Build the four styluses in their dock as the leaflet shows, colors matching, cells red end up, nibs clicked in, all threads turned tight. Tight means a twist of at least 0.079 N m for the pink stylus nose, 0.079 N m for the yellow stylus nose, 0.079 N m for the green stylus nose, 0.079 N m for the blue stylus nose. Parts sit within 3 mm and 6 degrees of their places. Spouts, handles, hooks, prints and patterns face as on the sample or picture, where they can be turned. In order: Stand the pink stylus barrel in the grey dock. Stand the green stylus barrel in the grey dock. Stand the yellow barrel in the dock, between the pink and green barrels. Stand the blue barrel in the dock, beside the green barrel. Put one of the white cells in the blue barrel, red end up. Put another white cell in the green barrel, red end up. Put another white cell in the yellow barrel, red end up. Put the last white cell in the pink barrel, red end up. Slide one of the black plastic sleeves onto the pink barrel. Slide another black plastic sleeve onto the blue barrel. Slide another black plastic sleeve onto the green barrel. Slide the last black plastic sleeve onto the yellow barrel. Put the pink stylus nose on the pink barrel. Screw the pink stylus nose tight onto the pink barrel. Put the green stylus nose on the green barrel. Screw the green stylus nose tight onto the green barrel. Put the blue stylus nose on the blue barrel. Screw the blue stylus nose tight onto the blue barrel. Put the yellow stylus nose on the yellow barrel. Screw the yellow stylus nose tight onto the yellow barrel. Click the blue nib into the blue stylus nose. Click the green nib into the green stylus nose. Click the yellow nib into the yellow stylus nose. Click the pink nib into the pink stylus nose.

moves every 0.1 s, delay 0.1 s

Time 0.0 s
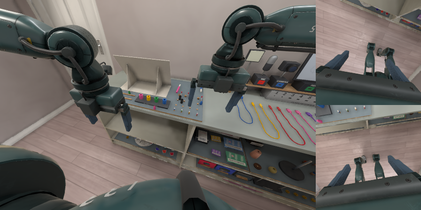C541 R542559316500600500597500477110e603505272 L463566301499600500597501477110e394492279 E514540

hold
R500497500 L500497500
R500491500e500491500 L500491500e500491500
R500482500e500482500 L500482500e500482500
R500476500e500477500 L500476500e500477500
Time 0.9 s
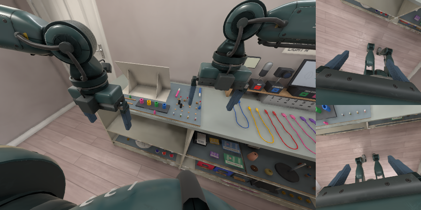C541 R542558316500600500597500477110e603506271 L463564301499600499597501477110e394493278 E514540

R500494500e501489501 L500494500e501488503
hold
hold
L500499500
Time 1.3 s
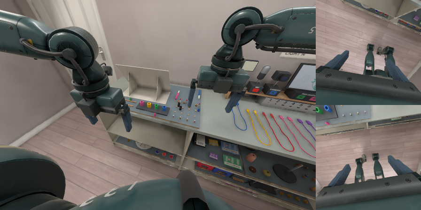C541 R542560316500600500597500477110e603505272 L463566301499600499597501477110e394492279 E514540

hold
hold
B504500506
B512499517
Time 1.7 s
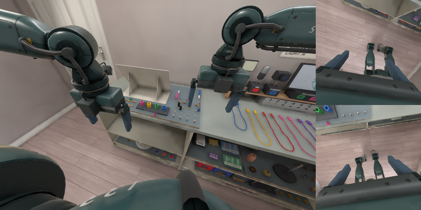C541 R542559316500600501597500477110e603505272 L463566301499600500597501477110e394492279 E514540

B521498529
B529497540
B536497550
B542497559
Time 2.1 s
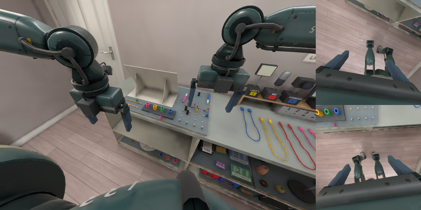C541 R542559316500600501597500477110e603505268 L463566301499600500597501477110e395492279 E514540

B548498567
B552498572
B554498576
B554497577
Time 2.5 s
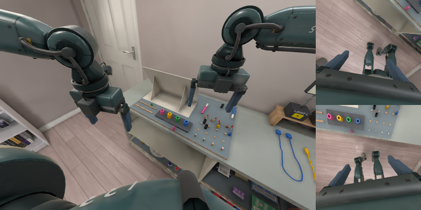C541 R542560316500600500597500477110e603505266 L463566301499600500597500477110e395492279 E514540

B555497577
B554498575
B551498572
B547498566
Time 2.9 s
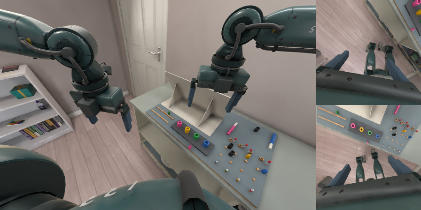C541 R542560316500600500597500477110e603505271 L463566301499600499597500477110e394492278 E514540

B541498558
B534498549
B527498539
B520498528
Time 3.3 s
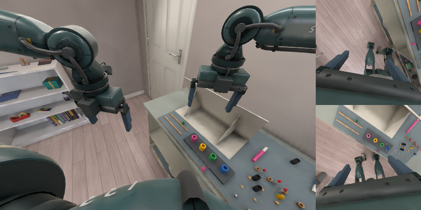C541 R542560316500600500597500477110e603505268 L463566301499600499597500477110e395492278 E514540

B511498516
hold
hold
hold
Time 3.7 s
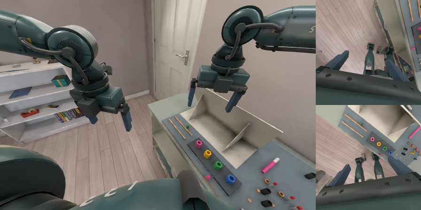C541 R542559316500600500597500477110e603505272 L463566301499600500597501477110e394492279 E514540

hold
hold
hold
E499500
E486502
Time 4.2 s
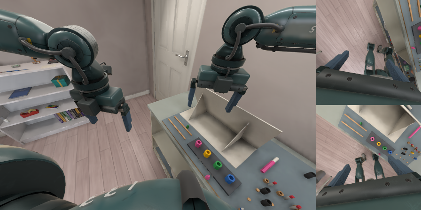C541 R542559316500600500597500477110e603505272 L463566301499600500597501477110e394492279 E514540

E459506
E425511
E396515
E383516
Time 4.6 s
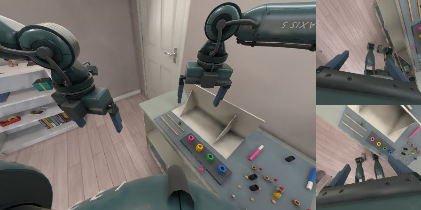C542 R529559321500600500600500491110e596505286 L453565295499600499600501491110e388492263 E506542

E388515
E411512
E445508
hold
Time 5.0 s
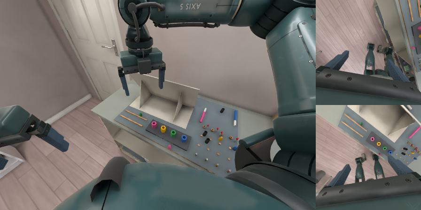C546 R484558325500600500593500537110e559503324 L428564267500600499593501538110e384490209 E478545

hold
hold
hold
hold
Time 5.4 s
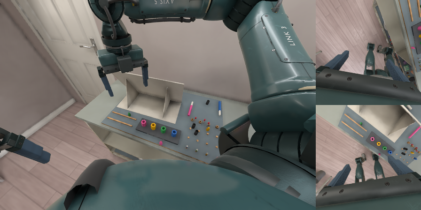C546 R475557323500600500589500545110e550503329 L424564260500600499589501546110e387490199 E473546

hold
R507501508498503502460
R515501518496506504460
R523502529494509506460
R529503537493512508460
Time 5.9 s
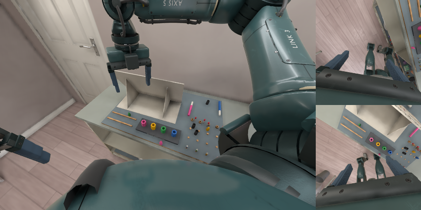C546 R481558330494600495592507538089e559507330 L424564260500600499589500546110e387490199 E473546

R532503540492513508460
R533503540492513508460e538517496
R533504540492514509460e535516494
R533506539493514509466e531517493
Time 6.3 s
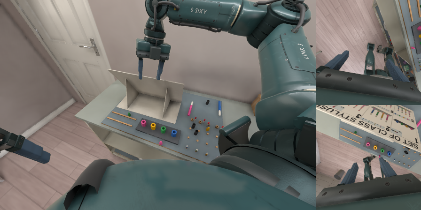C547 R493559345482597487596520520058e572514330 L424564260500600499589500546110e387490199 E473546

R532510539493513509500e527518493
R532515538493513509500
R530521536493512508500
R529525535494512508500
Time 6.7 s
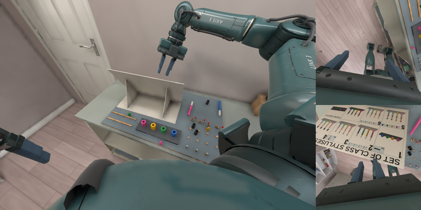C546 R507565362466592481594535498028e584521327 L424564260500600499589500546110e387490199 E473546

R529526534495512508500
R529526534495512508500
R525522529496510507500
R521518524497508505500
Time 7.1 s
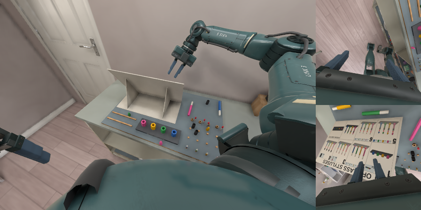C547 R521577378450585481586545477028e589531326 L424564260500600499589501546110e387490199 E473546

R515513518498506504500
R510509512499504503500
R505505506
R502501502500501500500
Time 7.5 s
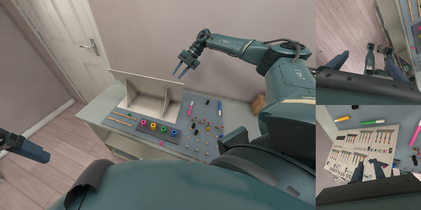C547 R526581383445582482582548471028e589533326 L424564260500600499589501546110e387490199 E473546

R500500500
hold
R501502499
R506508498498500498500
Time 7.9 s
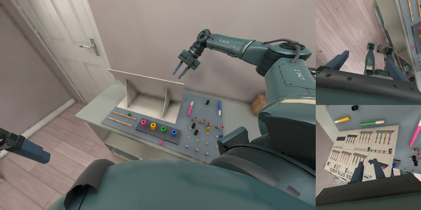C546 R526581383445582482582548470028e589534326 L424564260500600499589501546110e387490199 E473546

R513517496496500496500e500501500
R521527494494500493500e500503500
R527534493493500491500e499506501
R530538491492500489500e498509502
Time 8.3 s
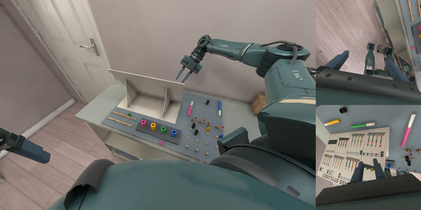C546 R533590381452585477586540467028e589534326 L424564260500600499589501546110e387490199 E473546

R530538491492500489500e496508502
R530538490492500489500
R529538490492501490500
R526539488492501490500
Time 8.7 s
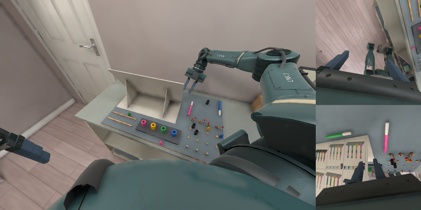C546 R547608377467588465591519462028e587539327 L424564260500600499589501546110e387490199 E473546

R522539487492500490500
R516535487493500491500
R511529489494500493500
R508521492496500495500
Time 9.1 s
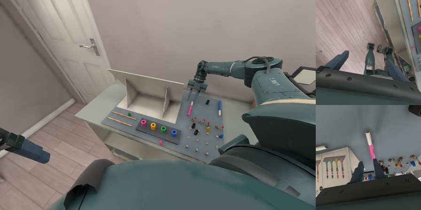C547 R554622372477587457592505461028e585544328 L424564260500600499589501546110e387490198 E473546

R505514494498500496500
R502507497499500498500
hold
R500500500
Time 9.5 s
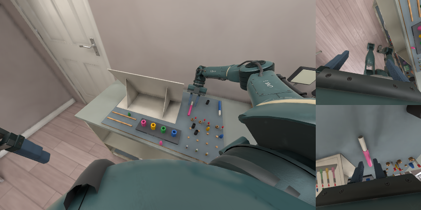C546 R556627370481587454592499461028e582547329 L424564260500600499589501546110e387490199 E473546

hold
R500501500
R500510501
R499519501
R499517500
R500511500
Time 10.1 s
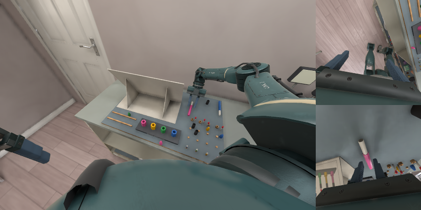C546 R556631370481586453592499461028e580550330 L424564260500600499589501546110e387490199 E473546

hold
hold
hold
R500500500500500500472
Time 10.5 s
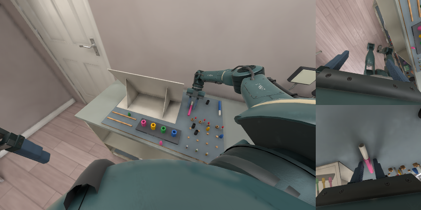C546 R556634370481587454592499461028e579552330 L424564260500600499589501546110e387490199 E473546

hold
hold
hold
hold
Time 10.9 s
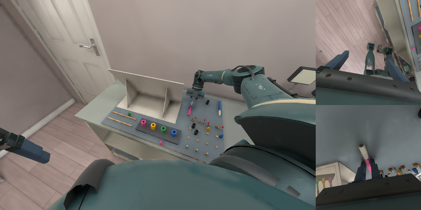C546 R556634370481587454592499461014e579552330 L424564260500600499589501546110e387490199 E473546

hold
R500496500
R500488500
R500479502502500500500
R498470506504499499500
R496461510507498499500e514474495
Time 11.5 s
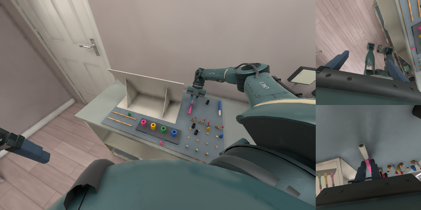C547 R556628370481588455592500461014e583547329 L424564260500600499589501546110e387490199 E473546

R494453512509497500500e515471494
R493448512510497500500
R493447511510498500500
R492447510510498500500
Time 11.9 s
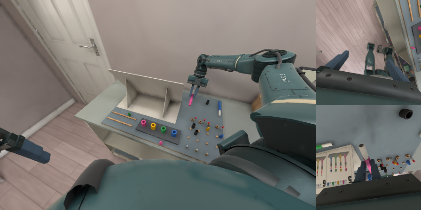C546 R554610375483592466593504465014e588538327 L424564260500600499589501546110e387490199 E473546

R490448508510497500500
R485449506511497500500
R482450503510498500500e505482493
R478450499510498500500e503481494
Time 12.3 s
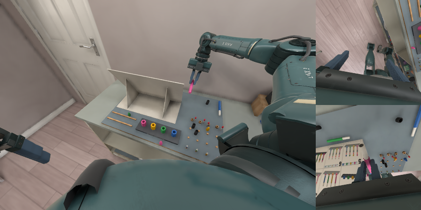C546 R549587379484597480595509469014e593530323 L424564260500600499589501546110e387490199 E473546

R475452496510498500500
R472454493511498501500
R470458490511499501500
R467462486511499499500
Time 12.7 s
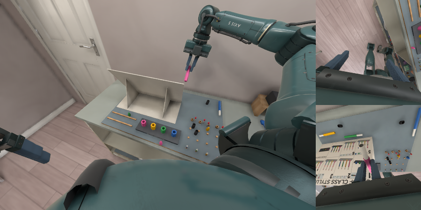C546 R538566377484599496595514474014e593523321 L424564260500600499589501546110e387490199 E473546

R462466482512498498500
R460476479512498498500e491484501
R458485476513497497500e488483502
R457497474514497496500e484484504
